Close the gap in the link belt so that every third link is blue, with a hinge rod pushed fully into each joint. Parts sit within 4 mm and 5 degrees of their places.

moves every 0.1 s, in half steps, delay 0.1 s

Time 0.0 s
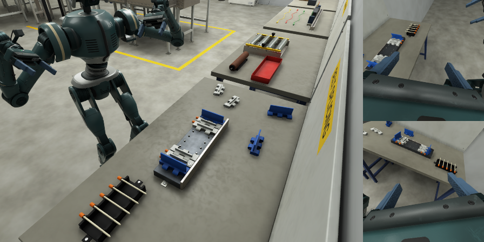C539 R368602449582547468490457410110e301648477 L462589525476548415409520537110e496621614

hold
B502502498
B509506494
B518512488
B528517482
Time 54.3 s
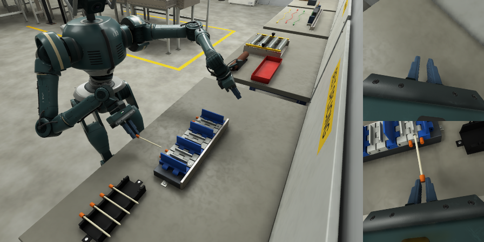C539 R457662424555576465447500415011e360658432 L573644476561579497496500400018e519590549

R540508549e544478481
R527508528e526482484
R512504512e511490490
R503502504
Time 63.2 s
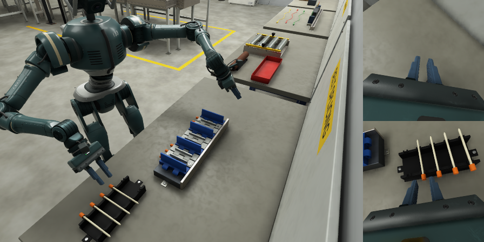C539 R436665367555576465447499415027e336629412 L573645476561579497496500400018e519590549

R511530494
R509526495
R506516497
hold
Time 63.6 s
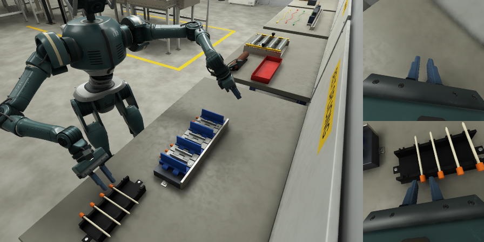C539 R438671366555575465447500415027e339631413 L573645476561579497496500400018e519590549

hold
R500500500500500500473
hold
hold
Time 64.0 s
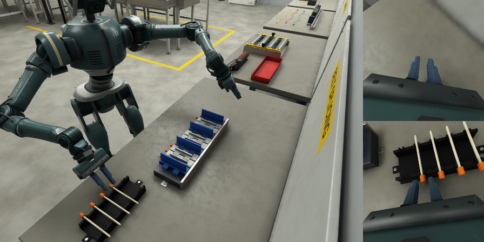C539 R439672366555576465447500415015e339632413 L573645476561579497496500400018e519590549

hold
hold
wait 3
R500488500
R500474502e497484492
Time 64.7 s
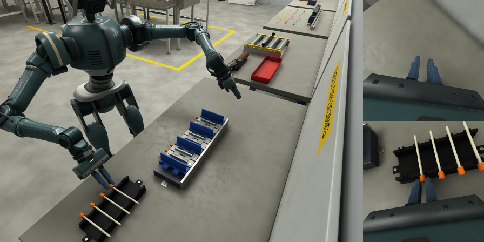C539 R439672366555576465447500415011e339632413 L573645476561579497496500400018e519590549

R500460516
R504456538
R506470566
R508488590
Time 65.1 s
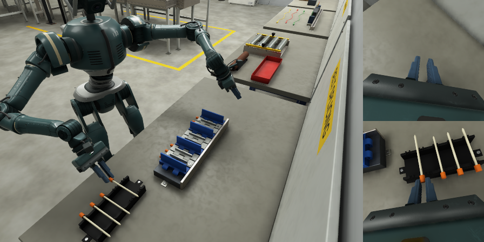C539 R439663371555575465446500416011e338629412 L573645476561579497496500400018e519590549

R510500602
R510500604
R516500603500498500500
R523500600
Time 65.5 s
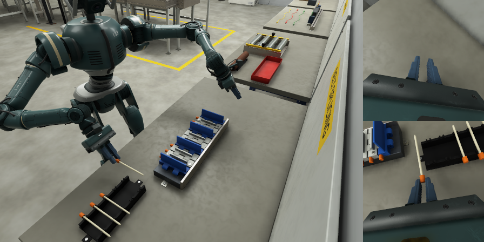C539 R441663391555576465447500415011e337631413 L573645476561579497496500400018e519590549

R537500596
R546500592
R554500587
R557500584
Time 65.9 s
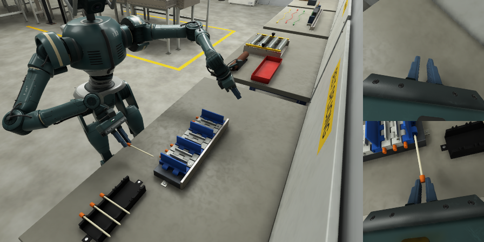C539 R449663412556575465447499415011e348640416 L573645476561579497496500400018e519590549

R559500584
R559502584
R554502577e583512524
R547502568e573492511
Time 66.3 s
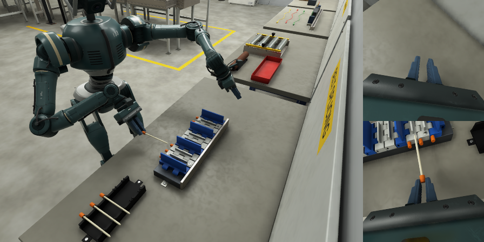C539 R462663430555576465448499415011e368647421 L573645476561579497496500400018e519590549

R536506547e551486502
R522508525e528490500
R512506510e512494498
hold
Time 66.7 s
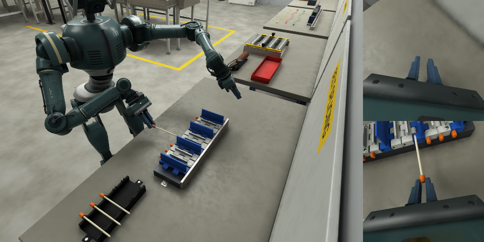C539 R470665440555575465447499415011e380645422 L573645476561579497496500400018e519590549

hold
hold
R500512500
R500524500e493496495
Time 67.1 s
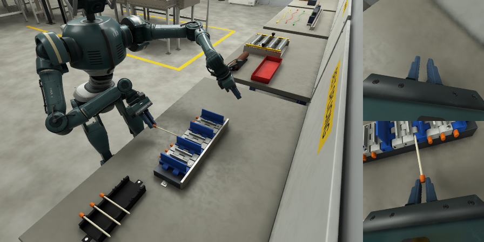C539 R471665440556575465448499415011e380645422 L573645476561579497496500400018e519590549

R500528498500502500500e495492491
R500524498e495494493
R502518498e495498497
R504508497
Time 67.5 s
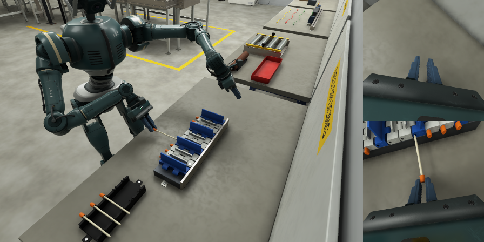C539 R471671440555576465447499415011e379644421 L573645476561579497496500400018e519590549

R507502495
R513500492
R521500489
R526500484
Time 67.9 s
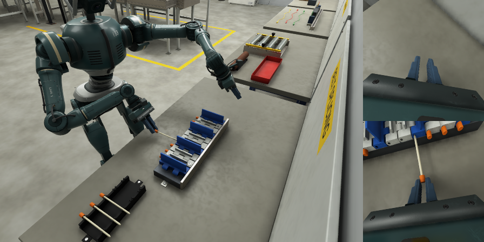C539 R473672439555576465447499415011e380644421 L573644476561579497496499400018e519590549

R541500476
R553498466
R559498461
R559498461
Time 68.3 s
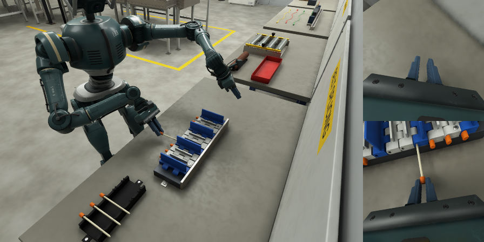C539 R481672434554576465447499415011e384642422 L573644476561579497496499400018e519590549

R559498461
R559498463
R551498466
R544498471
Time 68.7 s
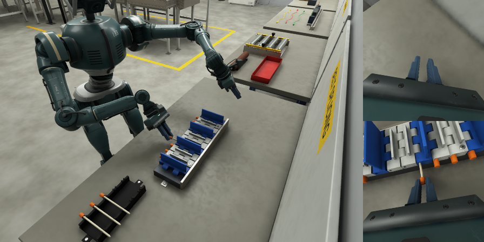C539 R491672427555576465447499415011e391640423 L573644476561579497496499400018e519590549

R535500476
R530500481500500498500
R518500487
hold
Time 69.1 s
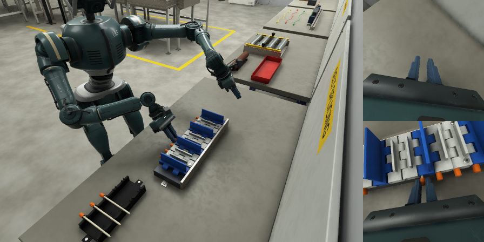C539 R497671423555576465447500415011e395638424 L573644476561579497496499400018e519590549

hold
R511502492
R515502490
R513500490
hold
